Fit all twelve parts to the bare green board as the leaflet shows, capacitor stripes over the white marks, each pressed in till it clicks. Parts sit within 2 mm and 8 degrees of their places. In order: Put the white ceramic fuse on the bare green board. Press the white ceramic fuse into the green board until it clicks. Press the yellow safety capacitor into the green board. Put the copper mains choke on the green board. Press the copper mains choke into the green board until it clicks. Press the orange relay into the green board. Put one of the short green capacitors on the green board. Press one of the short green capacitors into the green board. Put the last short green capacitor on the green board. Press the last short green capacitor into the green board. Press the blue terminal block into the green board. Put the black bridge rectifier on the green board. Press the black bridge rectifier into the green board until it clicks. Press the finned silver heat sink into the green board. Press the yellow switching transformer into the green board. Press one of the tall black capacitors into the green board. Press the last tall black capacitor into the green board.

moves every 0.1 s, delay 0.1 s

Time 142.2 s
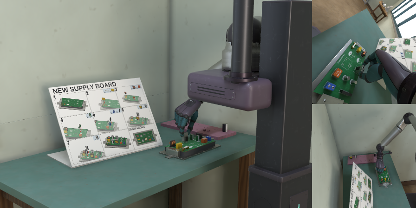C511 R528613665486598512431499428010t515530624i515565626m507544568r490541561l478540555e613508651

R499501498
R500501498
R500501499
R500501499
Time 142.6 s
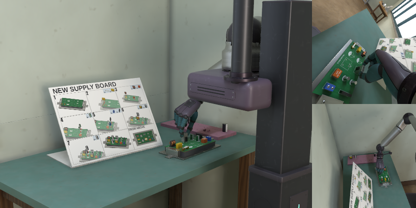C511 R527614665486598512431499428010t515530624i515565626m507544568r490541561l478540555e613508651

R500501499
R500502499
R500502499
hold
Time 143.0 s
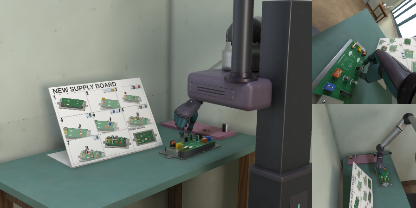C511 R527614665486598512431499428010t515530624i515565626m507544568r490541561l478540555e613508651

hold
Rt502508498i501492498
R500502499t503521493i503480493
R500505499t505534486i506468485m500500499r500500499l501500499
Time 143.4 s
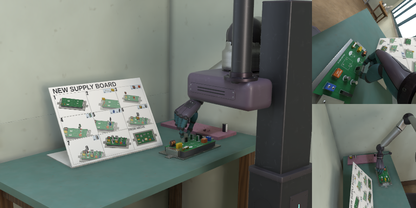C511 R528614665486598512431499428010t515530624i516565626m507544568r490541561l478540555e613508651

R500508499t505540480i507462479m500500497r500501497l501501498
R500510498
R500512499i508463480m500500497r500501497l500501498
Rm500501497l500500498
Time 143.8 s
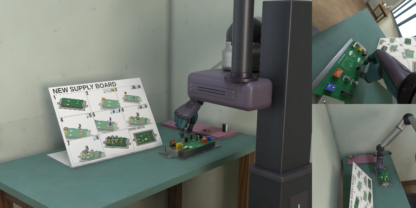C511 R528615665485598512431499428008t515531624i516563625m507544566r490542558l479541553e613509652

R499508498r500501498l500500498
R499503498
R499498498
R499496498
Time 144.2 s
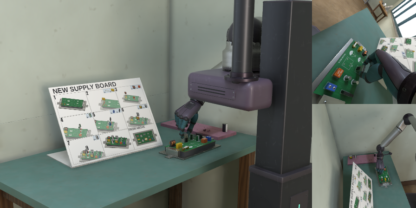C511 R528615665485598512431499428008t515531624i515563625m507545563r490543556l478541551e613509652

R499495499
hold
hold
hold
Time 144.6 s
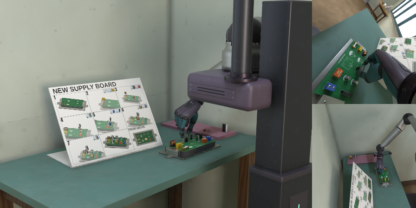C511 R528615665486598512431499428009t516531624i515563625m507545563r490543556l478541551e613508652

R499497498t502521493i504480493
Rt499500500i500499500
R500498498t500498500i500502500
R500497499t499500500i499500500
R500490501500501500500t500500499i500502499
R500482505500503500500t500498500i500504500
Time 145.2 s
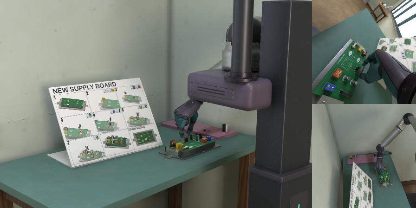C511 R527614665485598512431499428013t516527625i516565625m507545563r490543556l478541551e613508651

R501479515499509499500t499493499i499509500m500499505r500498503l500500503
R502481527498516498500t499494500i499506500m500498507r500497504l500499503
R502485541497525497500t500497500i500502500m499498508r500498506l501498506
R501489550496533497500m499500506l500499504
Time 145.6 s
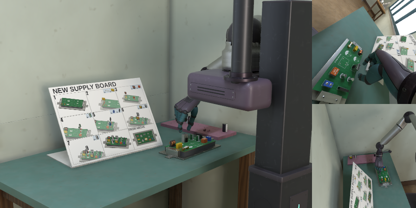C511 R528608671488599512423499436021t515522624i515572625m507543569r490541560l478541554e613503651

R501491557495541497500l500500503
R502494559494547497500r500500502l500500502
R502495561492553498500m500500501r500500502
R502497562492557499500m500500501r500500502
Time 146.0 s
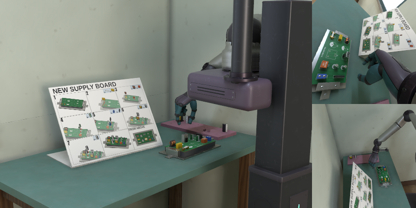C511 R529606688497600509403499475021t515522624i515571625m506543573r490540564l478540558e610499652

R502498562491562501500r500500502l501500501
R503499562491565502500
R504499562491567504500
R504499562492568506500
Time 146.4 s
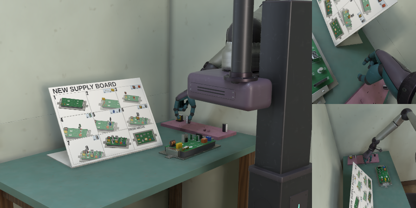C511 R530606708499600499409500541021t515522624i516571625m506543574r490540566l479540559e600492655

R505499562494569507500
R505499561495569508500
R506499559497566508500
R506499557499562508500
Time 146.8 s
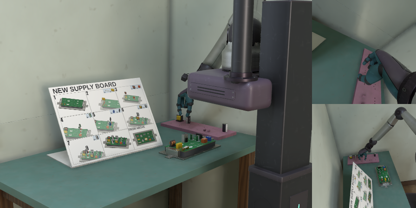C511 R531606727488599494461501592021t515522624i516571625m506543574r490540566l479540559e577485660

R505499552501555507500
R503498546502548506500
R502498540503542505500
R501498538503540505500e390553474
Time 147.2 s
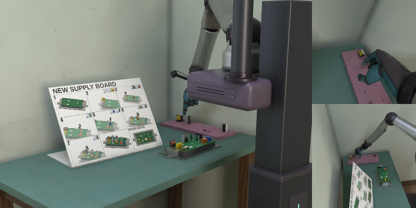C511 R533608743479598503519502598021t515522624i516571625m506543574r490540566l479540559e543489659

R499498537504539505500e403570470
R497499535505536504500e426579472
R496502531505532503500
R497506524504525502500
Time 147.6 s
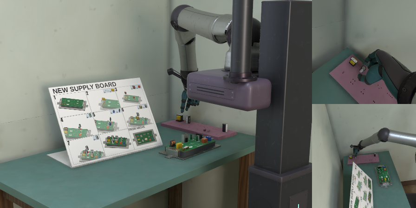C511 R534608756476596515557501582021t515522624i516571625m506543574r490540566l479540559e518510652

R498509516502518501500
R500510508501511500500
R500509503
R501506500
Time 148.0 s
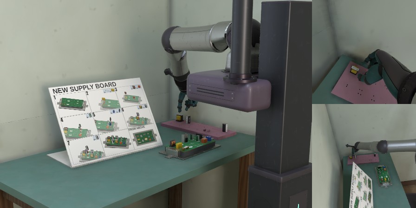C511 R533610762479595522572500569021t515522624i516571625m506543574r490540566l479540559e516523650

hold
hold
hold
hold
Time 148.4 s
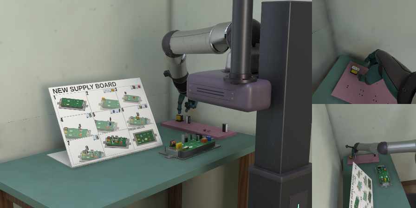C511 R533612762479595522573500569021t515522624i516571625m506543574r490540566l479540559e516524650

hold
R497504504
R493509508
R491515511
R491517510
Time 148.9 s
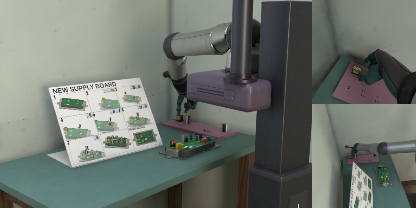C511 R532614764479595522573500569021t515522624i516571625m506543574r490540566l479540559e519529651

R494516506
R496513503
hold
hold
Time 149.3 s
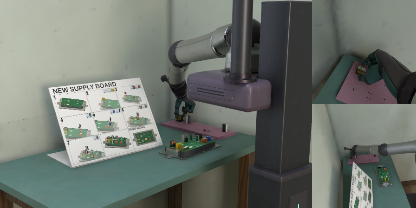C511 R530618766479595522573500568021t515522624i516571625m506543574r490540566l479540559e522534652

hold
Rt500504500i500496500
hold
Rt500504500
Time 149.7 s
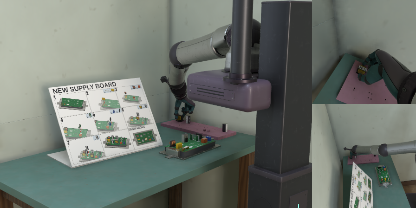C511 R530619766479595522573500569017t515525624i516569625m506543574r490540566l479540559e523535652

Rt500504500i500496500
hold
Rt500504500i500496500
Rt500504500i500496500
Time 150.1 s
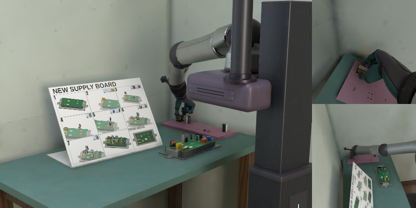C511 R530619766479595522573500569011t515529625i516565626m506543574r490540566l479540559e523535652

Rt499500500i500499500
Rt500503499i500497499m500500499r500500499l500500499
Rm500500497r500500497l500500498
Rt500505499i500495499
Rm500500497r500500497l500500498
Rm500500497r500501498l500500498
Rr500501498
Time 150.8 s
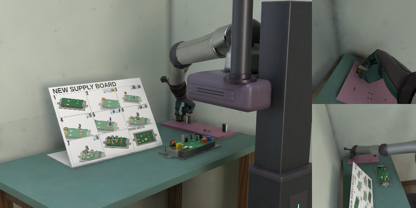C511 R530619766479595522573500569010t515529624i515564625m506544570r490540562l479540556e523535652

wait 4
R501499499
hold
hold
R501489499
R501478497
R501465487501502500500
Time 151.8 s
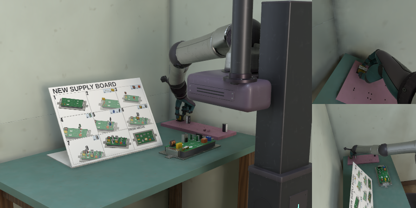C511 R530617766479595522573500569010t515529624i515564625m506544569r490541561l479540556e522533652

R502460471501506500500
R503465448500512500500
R505474428500519500500
R506484414499526500500e439482438
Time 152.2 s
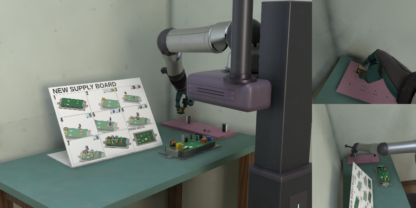C511 R531606754481595525579500561010t515529624i515564625m506544569r490541561l479540556e507519643

R506489409500532500500
R506493408500538500500
R507495408500542500500
R507497409500545499500
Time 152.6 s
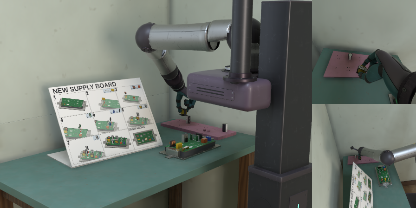C511 R532604725491595530596501528010t515529624i515564625m506544569r490541561l479540556e490518622

R507498409500547499500
R507499409499547499500e482509451
R507499409499547499500e486504457
R507501410499544499500e489501461
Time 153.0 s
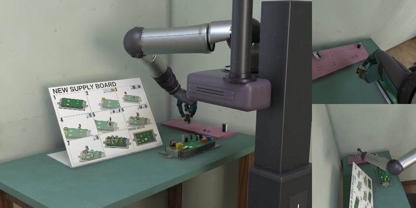C511 R534603697506595531598501478010t515529624i515564625m506544569r490541561l479540556e482521605

R507503411499541499500e491497464
R506505416499536499500e493496467
R506508423499530500500
R505514438499522500500
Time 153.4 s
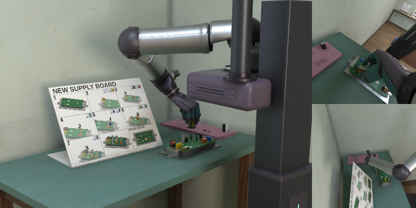C511 R535605670518595526581500441010t515529624i515564625m506544569r490541561l479540556e480520593

R505520454499515500500
R504523473499509500500
R503522486
R502515495500502500500
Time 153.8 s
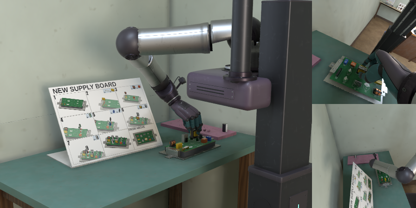C511 R536610658521595523573500432010t515529624i515564625m506544569r490541561l479540556e479520590

R501509498
R501504499
hold
hold
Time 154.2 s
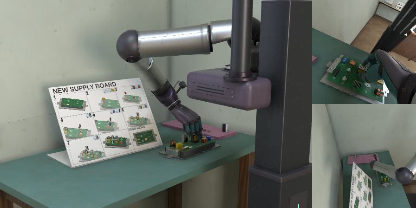C511 R536614657522595522572500431010t515529624i515564625m506544569r490541561l479540556e479523590

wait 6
R502500500
R502500501
hold
hold
hold
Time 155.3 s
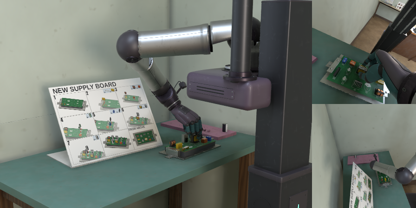C511 R536614658522595522572500431010t515529624i515564625m506544569r490541561l479540556e479523590

hold
R502500499
R503501498
hold
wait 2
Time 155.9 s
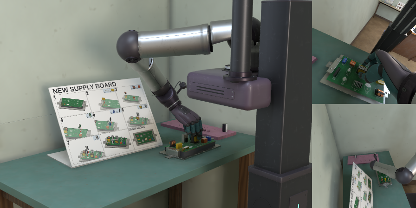C511 R537614657522595522572500431010t515529624i515564625m506544569r490541561l479540556e479523590

hold
R501500500
hold
hold
R501500499
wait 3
R501501500
hold
hold
